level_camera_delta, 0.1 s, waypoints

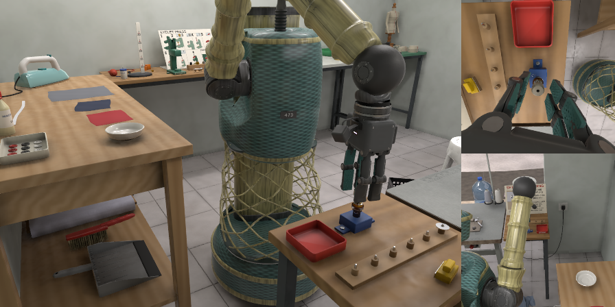R 258 327 619, 0 100 0, -19 0 98, 40. Base. Camera 420, 0 38 93, 100 1 0

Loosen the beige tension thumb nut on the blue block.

R500500500500559500500 B501500500
